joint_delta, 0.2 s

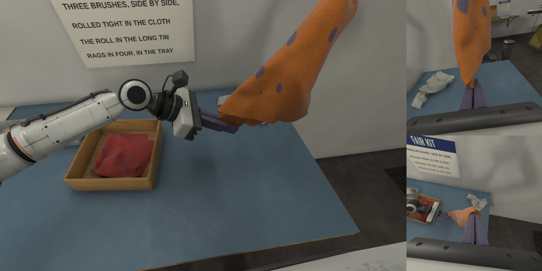R joints 144 60 -87 110 107 -105 52, 407 -281 481, 56 2 -83, 1 -100 -1, 3. L joints 67 21 -76 89 103 -44 -41, 463 -150 155, -3 -86 -51, -100 4 0, 2. Torso joints 376. Base. Head -10 50. Camera 146 -13 520, 63 -11 -77, -18 -98 0

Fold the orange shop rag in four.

R489511505491504488419501 L532522488529483472545501 E499500
